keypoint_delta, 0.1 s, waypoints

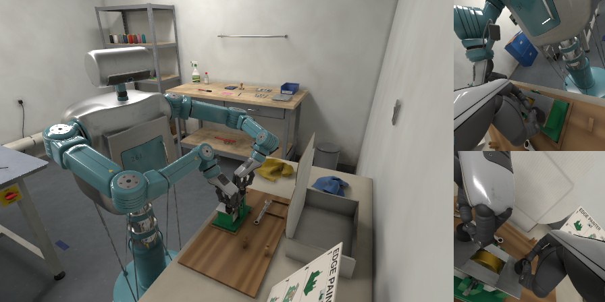R -2 604 740, 1 100 0, 80 0 -60, 2, tips 18 34 106, 18 57 109, 7 44 63. L 56 603 850, 0 100 -1, 84 1 55, 2, tips 18 -34 107, 19 -58 107, 6 -45 63. Base. Camera 721, -1 45 89, 100 2 0

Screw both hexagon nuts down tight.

R501501503503500496496500502t500499500i501500500m500499501 L499501499495500500503501504t500501500i500499500m500500500 B501500500
